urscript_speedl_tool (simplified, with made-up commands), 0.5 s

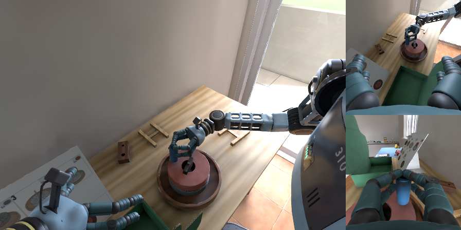R -11 566 424, -82 11 -55, -56 -2 83, 0, tips 19 -9 128, 19 5 127, -19 22 131, -19 -22 131. L -154 363 166, 30 61 73, 93 0 -37, 112, tips 19 81 122, 19 -81 122, -19 -81 122, -19 81 122. Base. Camera 737, -2 68 73, 100 3 0

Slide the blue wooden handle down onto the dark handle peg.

right: speedl(in_tool([0.003, 0.001, 0.001, 0.00, 0.00, 0.00]), a=5)
right: rq_move(255)
right: set_thumb([0.000, 0.000, 0.000])
right: set_index([0.000, 0.000, 0.000])
right: set_middle([0.000, 0.000, 0.000])
right: set_ring([0.000, 0.000, 0.000])
left: speedl(in_tool([0.000, -0.003, 0.001, 0.00, 0.00, 0.00]), a=5)
left: rq_move(0)
left: set_thumb([0.000, 0.000, 0.000])
left: set_index([0.000, 0.000, 0.000])
left: set_middle([0.000, 0.000, 0.000])
left: set_ring([0.000, 0.000, 0.000])
set_base([0.000, 0.000, 0.000])
